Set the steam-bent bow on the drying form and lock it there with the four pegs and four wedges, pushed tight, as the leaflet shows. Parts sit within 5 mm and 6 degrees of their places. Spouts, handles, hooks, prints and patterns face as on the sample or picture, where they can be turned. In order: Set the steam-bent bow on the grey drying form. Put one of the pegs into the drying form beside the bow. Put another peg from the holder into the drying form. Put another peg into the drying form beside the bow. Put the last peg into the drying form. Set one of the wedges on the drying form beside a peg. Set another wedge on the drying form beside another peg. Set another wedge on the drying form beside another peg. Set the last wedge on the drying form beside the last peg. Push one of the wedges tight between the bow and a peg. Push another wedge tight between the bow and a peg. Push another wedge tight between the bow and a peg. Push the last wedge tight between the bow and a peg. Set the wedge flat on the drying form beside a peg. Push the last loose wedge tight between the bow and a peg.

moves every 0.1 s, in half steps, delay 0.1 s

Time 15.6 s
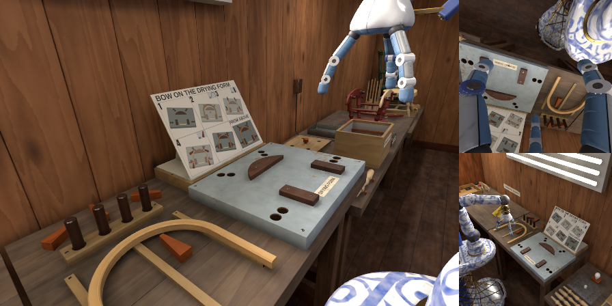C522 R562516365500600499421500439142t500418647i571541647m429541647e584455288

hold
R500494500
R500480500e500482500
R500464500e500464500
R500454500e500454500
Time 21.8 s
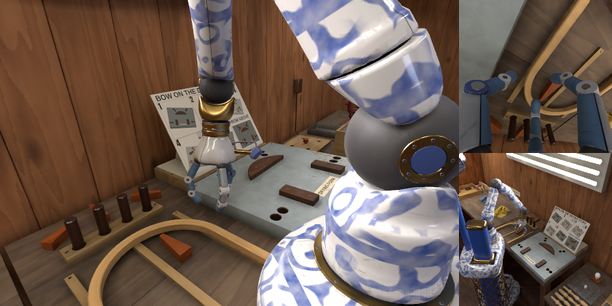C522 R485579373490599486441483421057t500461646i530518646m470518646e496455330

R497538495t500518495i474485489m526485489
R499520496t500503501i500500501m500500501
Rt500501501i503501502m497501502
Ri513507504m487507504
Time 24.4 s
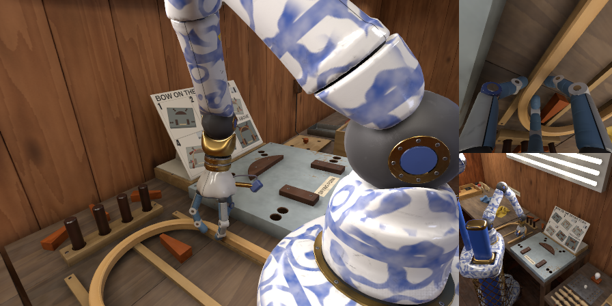C522 R484593370489598485441481422031t500477647i520512647m479512647e490462337

Rt500500499i495496499m505497499
Rt500500499i494495499m506496499
Ri494495499m505496499
Ri494496499m505496500
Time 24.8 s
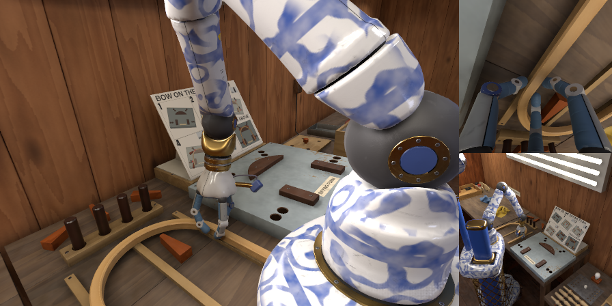C522 R484593370489598485441481422025t500476647i516510648m484510647e490462337

Ri494495499m505496500
Ri494495499m505496500
Ri494495499m506495499
Ri494494499m507495499
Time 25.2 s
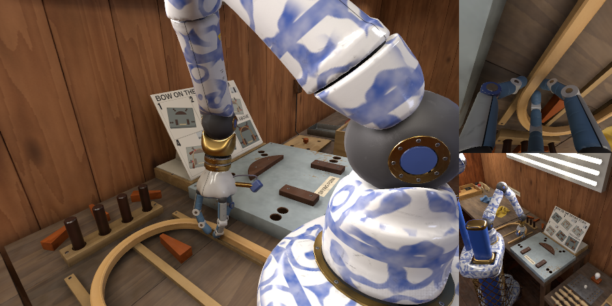C522 R484593370489598485441481421020t500475647i511509648m488508648e490462337

Rt500502499i498496498m507495498
Ri499497498m507494498
Rt500511496i487490492m512491492
Rt500520491i477484483m521485483
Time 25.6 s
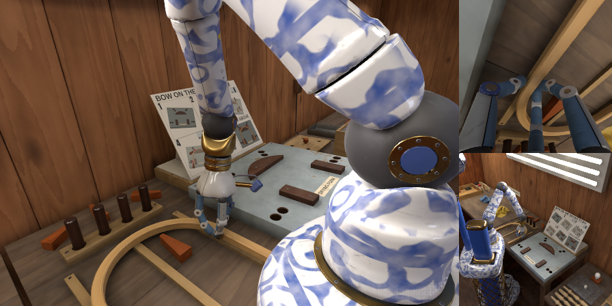C522 R484593370489598485441481421014t500475647i508507647m494507648e490462337

Rt500527487i471481476m527481475
hold
Rm525482477
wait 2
R500492500497500506500
R502484500494500511500
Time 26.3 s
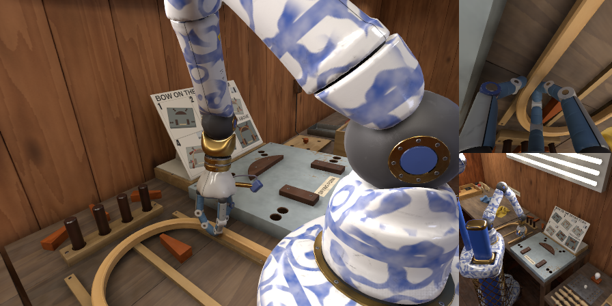C522 R484593370489598485441481421011t500476647i505506646m495506646e491461337

R502478502492500513500
R499470504492500513500
R497458506494500509500
R497444508e528472478
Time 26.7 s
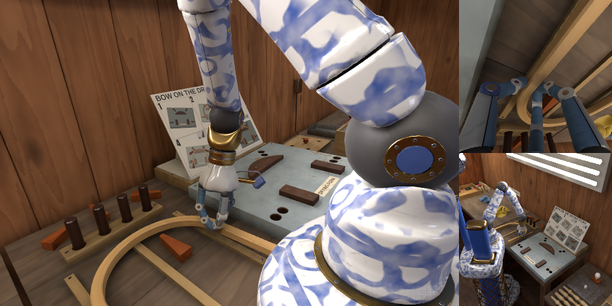C522 R484588370481596481443473423011t500476646i505507646m495507647e496457339

R499434516e529472474
R508436526e531474483
R522450538498500502500e526486502
R536466551e515496521
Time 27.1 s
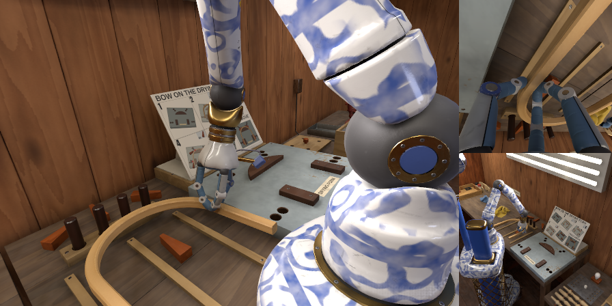C522 R485575374480596481443473422011t500476646i505507646m495507647e502452335

R552482566e507508540
R564492576e503518555
R573498581e503526565
R573500583e516524572
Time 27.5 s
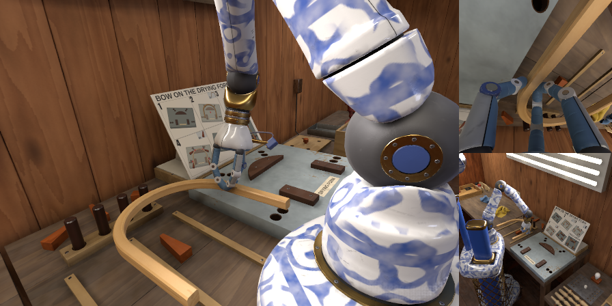C522 R497572388480596480443472423011t500476646i505507646m495507647e503455345

R573500583e540518576
R575500584e558514577
R575498584e567516574
R573498583500500502500e569520571
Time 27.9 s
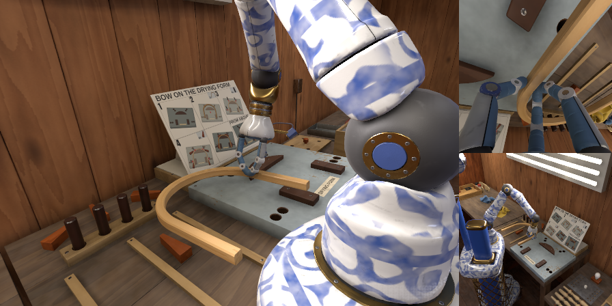C522 R512572406480596480443472423011t500476646i505507646m495507647e514459361

R573498583e564526566
R573498583e562532563
R573498583e555540560
R575498586
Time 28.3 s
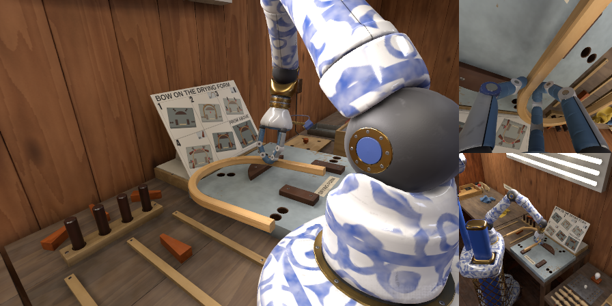C522 R528572424480596480443472423011t500476646i505507646m495507647e526466374

R573500583
R571500583
R572500581
R567502574
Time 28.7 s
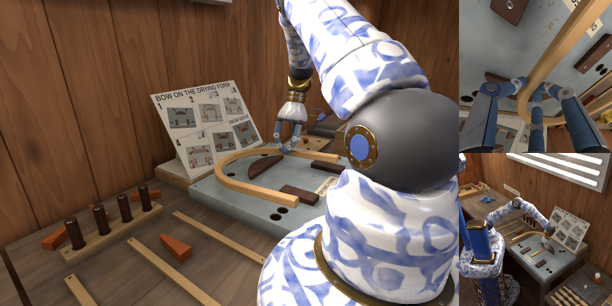C522 R544572442480596480443472423011t500476646i505507646m495507647e536479386

R557506560
R545514544t500512494i475489480
R535520532m526490479
R525520520t500495505i499503503m502504502
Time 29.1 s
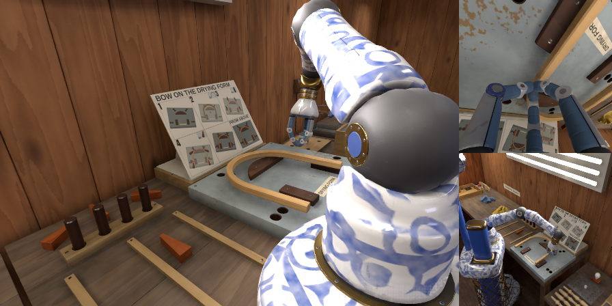C522 R555574454480596479443471423000t500489642i505499644m495498644e545492393

hold
R502502500t500498503
Rt500503501
R500500500500500500500t500505500
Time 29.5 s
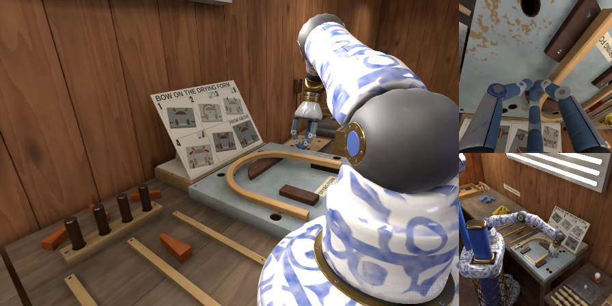C522 R558576455479596480443471423003t500485646i506502648m493502648e546494394

R498500500t500501500i506504499m495505499
R490496496502500498500t500493500i510507499m490507499
R485494491505498495500t500487500i514509499m486509499
R482494487505498493500t500483500i516510500m484510500
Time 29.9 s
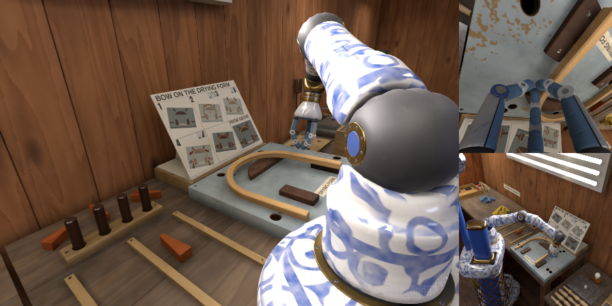C522 R557575455480596481443473422014t500484646i512507647m488507646e544491393

R478492488505498493500t500486500i514508500m486508500
R478492488505498493500
R478492488507496493500
R478492488507496493500
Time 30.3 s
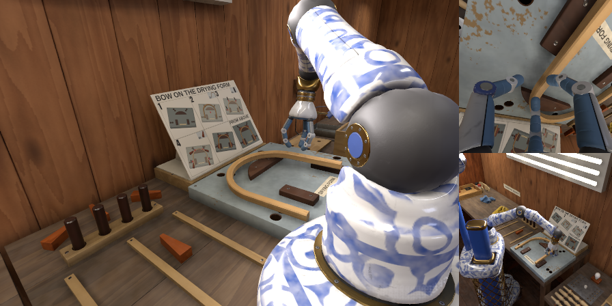C522 R552574453486598485443479420048t500468647i527516647m472516646e538484389

R478492486505498493500
R478492486505498493500
R478492488505498493500
R481492491505498493500
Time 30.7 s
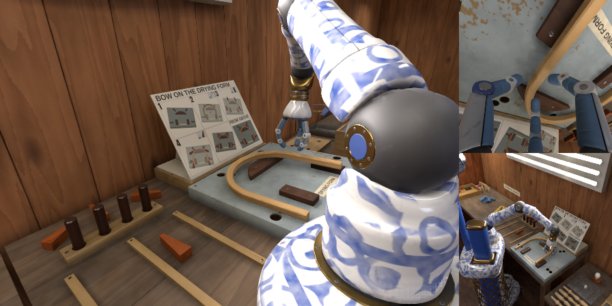C522 R548573450491599489444486418050t500467647i528516647m471516646e532478385

R485494491505498495500
R491498494
hold
hold
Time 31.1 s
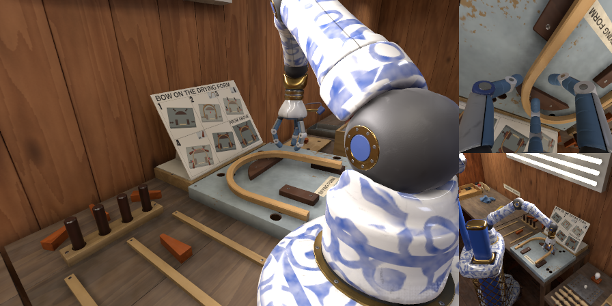C522 R545572449494599492445490417050t500467647i528516647m471516646e530475383

hold
hold
R500508500
R500520500498500498500
R498530498
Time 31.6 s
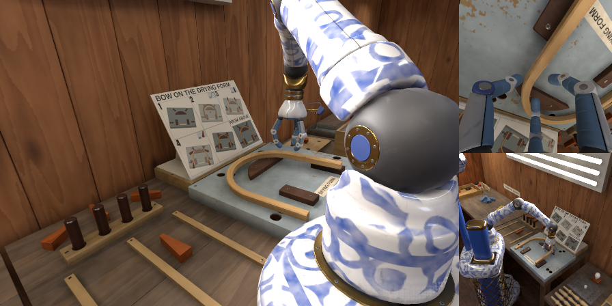C522 R545573449494599491445489417050t500467647i528516647m471516646e530476383

R498534498e507508505
R499530496e511506506
R500524498
hold
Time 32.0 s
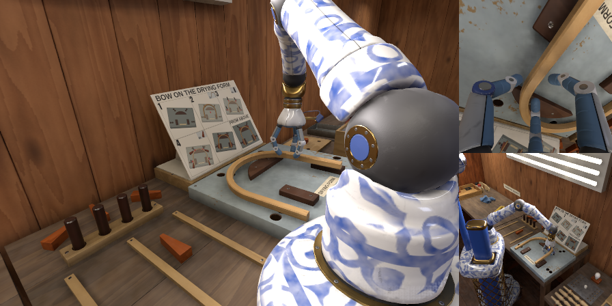C522 R545580448495599491444489418050t500467647i528516647m471516646e531478385

hold
R500500498
Rt500505500i495498500m504498500
hold
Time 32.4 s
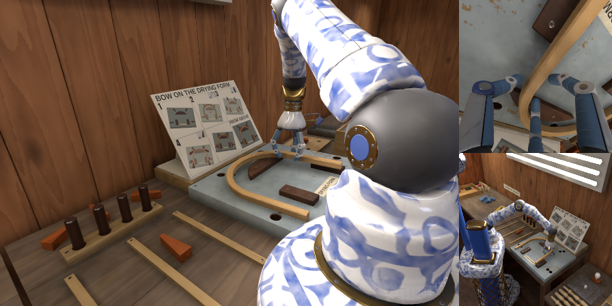C522 R545581448495599491444490418049t500468647i528516647m472516646e531479385

Rt500505500i495497500m504498500
Rt500505500i495497500m504498500
Rt500505500i495497500m504498500
Rt500505500i495497500m504498500
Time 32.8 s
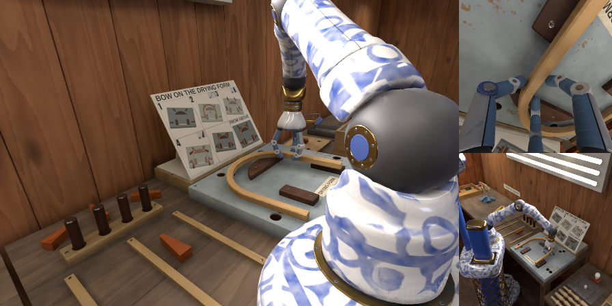C522 R545581448495599491444490417036t500474647i522513647m477514646e531479385

Rt500499500i495497500m504498500
Ri495497500m504497500
Ri495497500m504497500
Ri495496499m504497500
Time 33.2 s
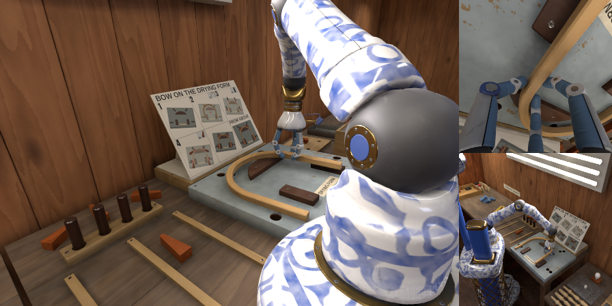C522 R545581448495599491444490417029t500474647i517510647m481511647e531479385

Ri495496499m504497500
Ri495496500m504497500
Ri495497500m505497500
Ri495496500m505497500
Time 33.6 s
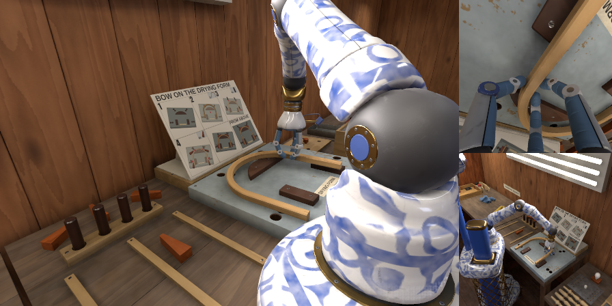C522 R545581448495599491444490417023t500473647i512508648m485509647e531479385

Ri494496499m505497500
Ri494495499m505496500
Ri494496498m506496499
Rm506496499
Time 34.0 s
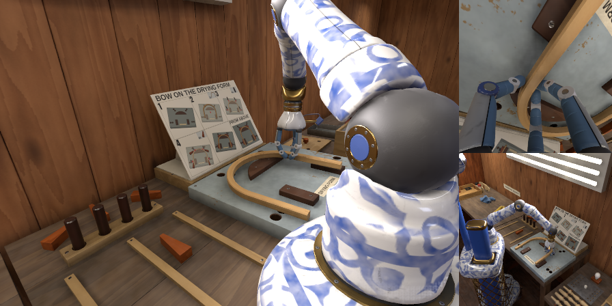C522 R545581448495599491444490417016t500472647i507505648m490506648e531479385

Rt500506498i493495496m506496496
Rt500516494i483488487m516490488
Rt500524489i474483478m525485479
Rt500526488i472482475m527484477
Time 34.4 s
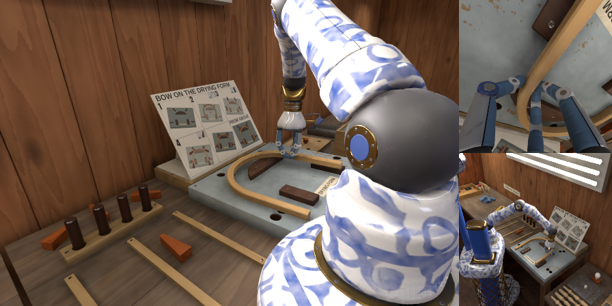C522 R545581448495599491444490417011t500473647i505504647m494505646e531479385

Rt500525488
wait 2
R500492502497500506500
R504486503492500511500
R513486506489502514500
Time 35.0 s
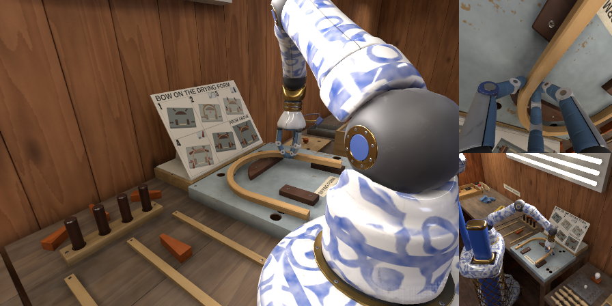C522 R545580448493599490445487418010t500474646i504505647m494505646e533479386

R522488512487502516500
R531492519489504514500
R537500522492504509500
R538504525493504505500
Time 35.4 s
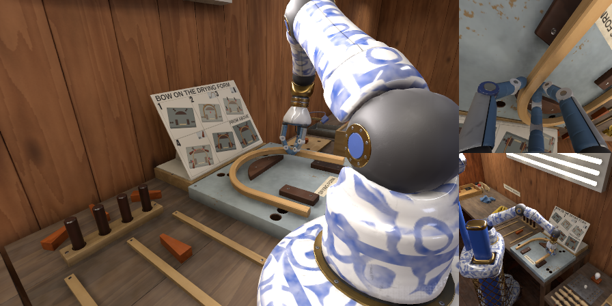C522 R550578451483597483445476420011t500476645i504506647m494506647e541486390

R538504525493504505500
R531504519495504505500
R522502512495504503500
R509500506
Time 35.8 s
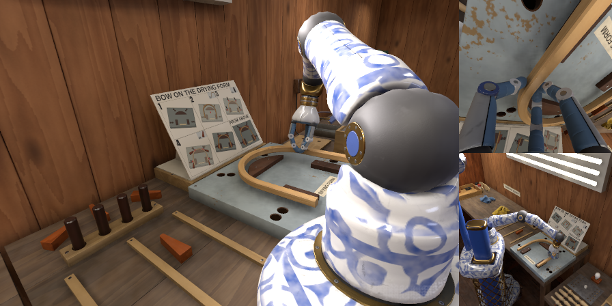C522 R557579456480596480443472422011t500476645i504506647m494506647e548496394

hold
R500498500499500504500
hold
hold
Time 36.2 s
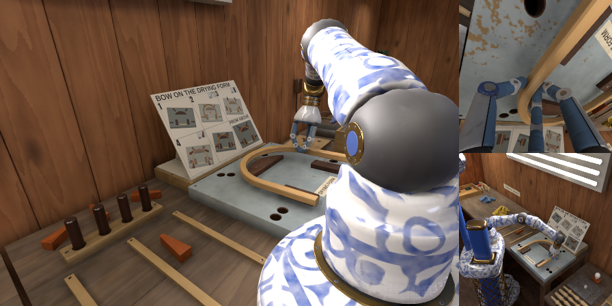C522 R558579456480596479443471423011t500476645i504506647m494506647e549496394

hold
hold
R500498498498500502500
hold
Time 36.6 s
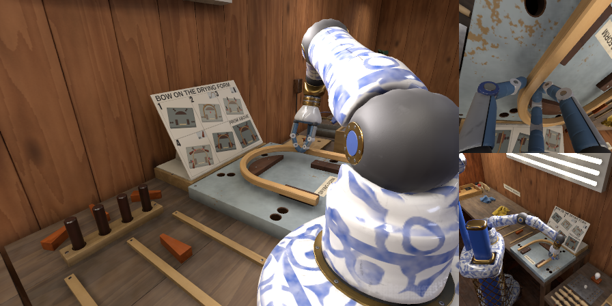C522 R558579456479596479443471423011t500476645i504506647m494506647e549497394

R498498498
R498498498
hold
hold
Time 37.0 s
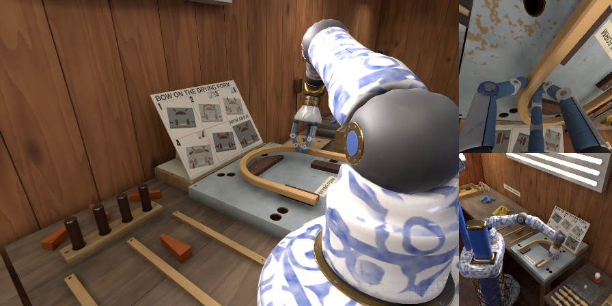C522 R558579456479596479443471423011t500476645i504506647m494506647e549496394

R503504496497500504500
R503512494495498505500
R503516494
R503518496500500502500
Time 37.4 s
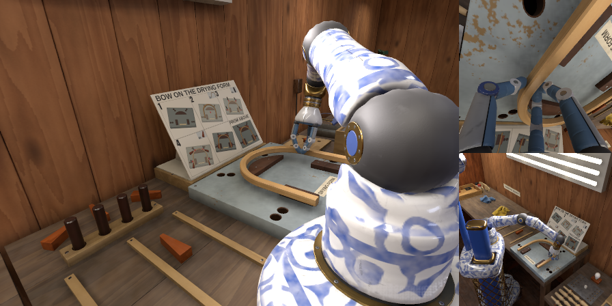C522 R558581456478595477444469423011t500476645i504506647m494506647e550499395

R503518496504500499500
R501516494507500495500
R501512494507500493500
R501508494507500495500
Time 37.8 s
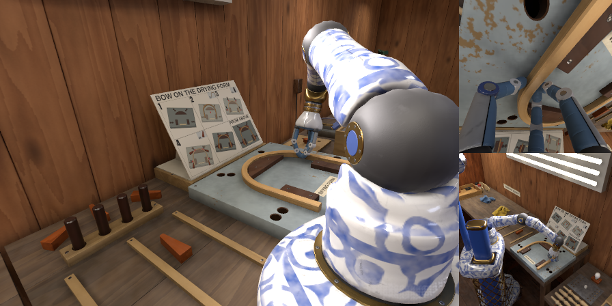C522 R559585455480596481444473422011t500475645i504506647m494506646e548495394

R501506496505500497500
hold
hold
hold
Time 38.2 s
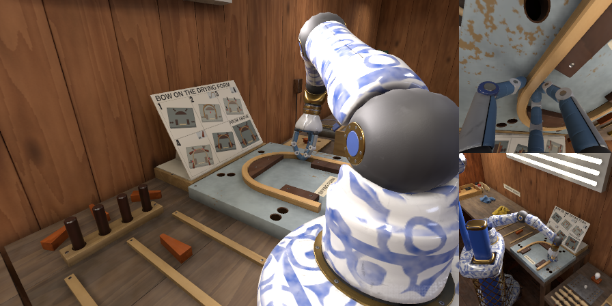C522 R559586455482597484443477421010t500475646i504505647m494505646e547493393

hold
R500500498502500498500t500521491i477484479m523485481
R500498498t500511496i493493491m507494492
R500498498500500500500t500499500i514505499m487505499
Rt500496501i522510501m480510501
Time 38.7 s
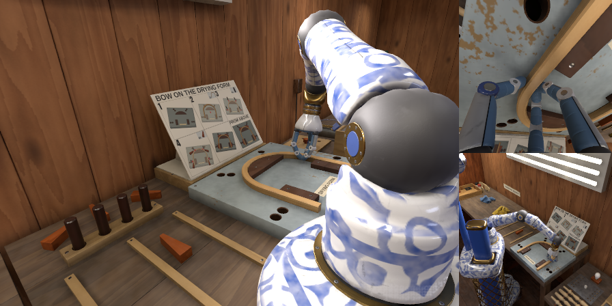C522 R559586455483597485443478421015t500474646i506507645m492507645e546493393

Rt500495501i523509502m480509502
Ri515507501
Rt500496500i505502499m496502500
Ri500500499
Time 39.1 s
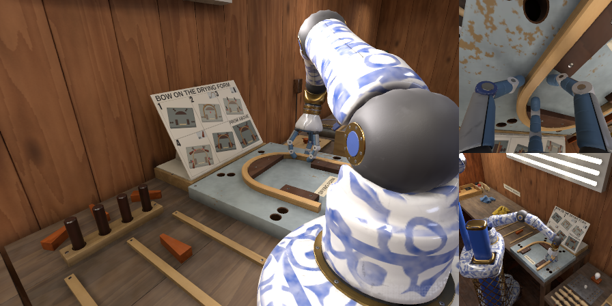C522 R559586455483597485443478421045t500470646i527515646m473515647e546493393

Rt500497501i499500500
hold
R500498500t500500501i499499501m502499500
R502488502t500502500i496498499m504498499
R502472502t500510497i487492495m514492495
R496458499500502500500t500519493i477487489m523487489
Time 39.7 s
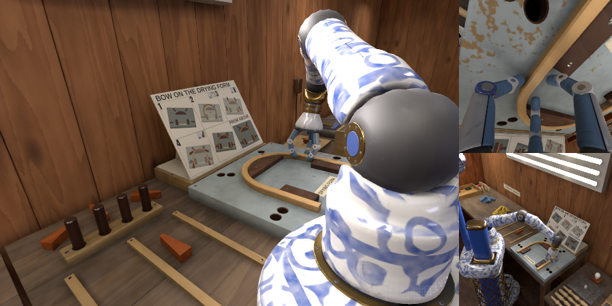C522 R559583455483597485443478421035t500473646i522512645m479512645e547491393

R481452493502504498500t500499501i502502502m497502502
R453462480503506496500i510506505m489506505
R427478465501510496500e440446470
R404488455501512496500t500496501
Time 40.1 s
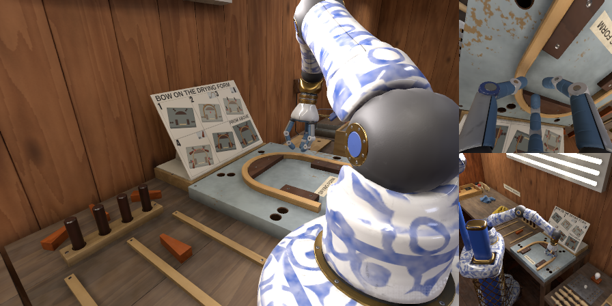C522 R550576451484598487439480423036t500473647i522513646m478513646e539481388

R391490449501514494500
R388490445501516494500
R386490444499516494500
R389490447501514494500
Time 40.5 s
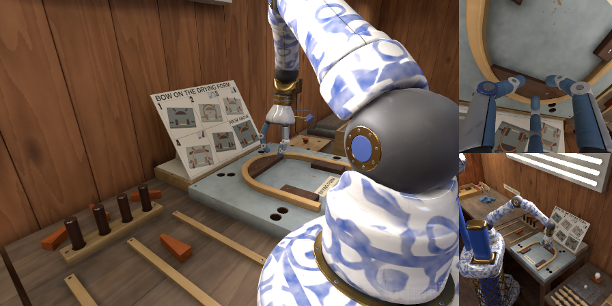C522 R527574440487599490430484431040t500472647i524514647m476514647e524470377

R387490446501514494500
R386490444501514494500e436476447
R385492446501514494500e438482447
R385492446501514496500e444486448
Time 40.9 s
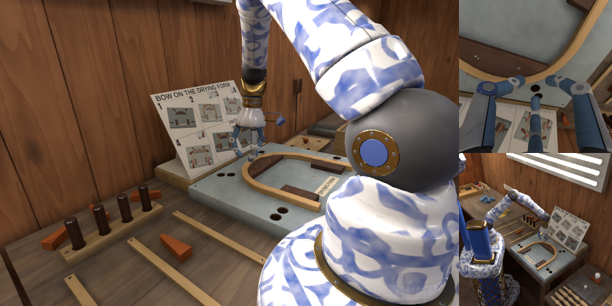C522 R503572429491599493422489438040t500472647i524514647m476514647e511464366

R386490444501514496500e446490448
R388490445503516496500
R387492446503516496500
R387492446503514496500
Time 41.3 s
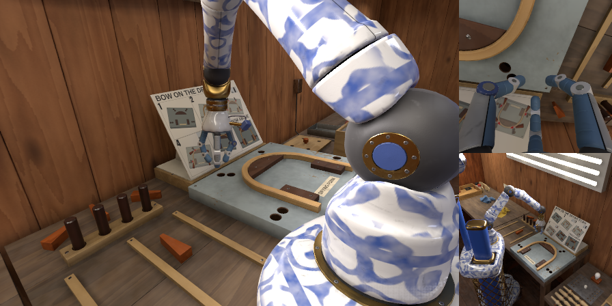C522 R479570417494600495415492447040t500472647i524514647m476514647e500463355

R387492446503514496500
R386492444503516496500
R390492445503516496500
R391492447503514496500e448526457
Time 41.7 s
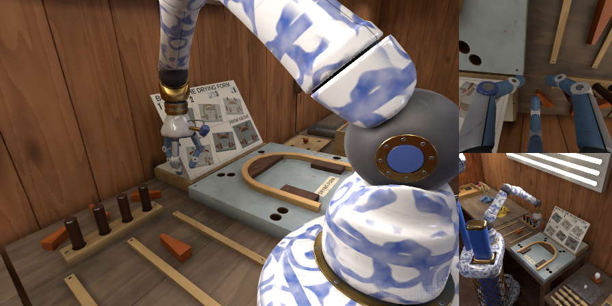C522 R455569406497600498410497457040t500472647i524514647m476514647e490465345

R395494450503514496500
R416502459502510498500
R438508469500508498500
R466518484
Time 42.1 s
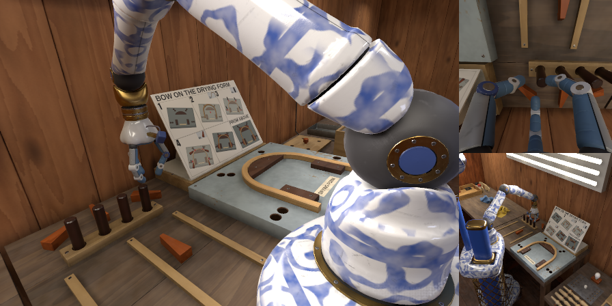C522 R437569397500600500406500465040t500472647i524514647m476514647e481471339

R485524493
R496518497
R500506500
hold
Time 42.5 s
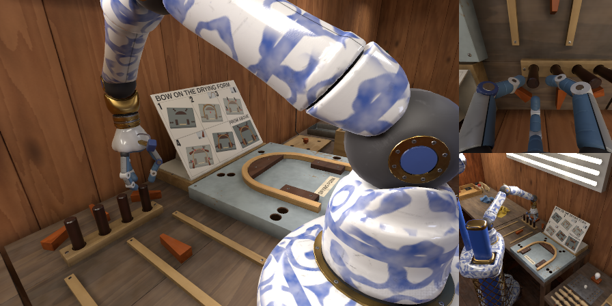C522 R435572396500600500406500465040t500472647i524514647m476514647e480473339

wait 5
R502500500
hold
hold
hold
R501512504
